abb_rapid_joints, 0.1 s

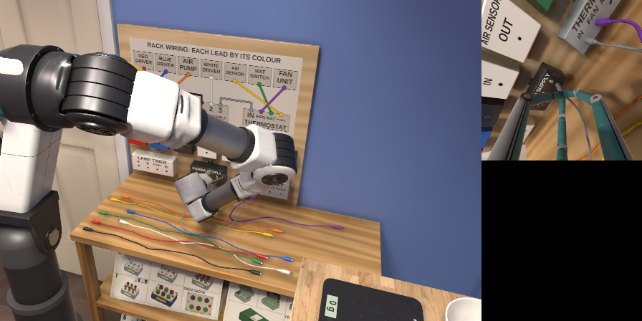R joints 49 48 -109 89 -30 -51 -55, 636 -244 838, 85 -3 -52, -52 2 -85, 0, tips 0 0 199, 4 5 201, -6 4 200. Torso joints 514. Base. Camera -521 -507 1629, 86 12 -50, 17 -99 4
MoveAbsJ [49.3,47.9,-109.0,89.1,-29.6,-50.8,-55.0], vmax, fine, tool0;
g_MoveTo 0.0;
Set_thumb [0.0,0.4,198.6];
Set_index [3.5,5.2,201.3];
Set_middle [-5.6,4.1,200.5];
Set_torso [514.0];
Set_base [0.0,0.0,0.0];

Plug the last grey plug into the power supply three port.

MoveAbsJ [49.5,47.5,-108.8,88.2,-29.6,-50.3,-54.8], vmax, fine, tool0;
g_MoveTo 62.8;
Set_thumb [0.0,30.3,183.3];
Set_index [-37.1,-21.3,174.9];
Set_middle [34.4,-19.9,176.1];
Set_base [0.1,0.1,0.0];
